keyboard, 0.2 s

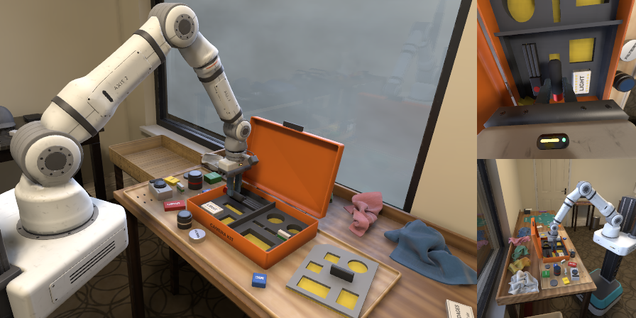R 12 549 1013, 0 100 0, -72 0 -69, 23. Camera 645, 2 39 92, 100 -5 0

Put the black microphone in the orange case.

> d1 f21 x23
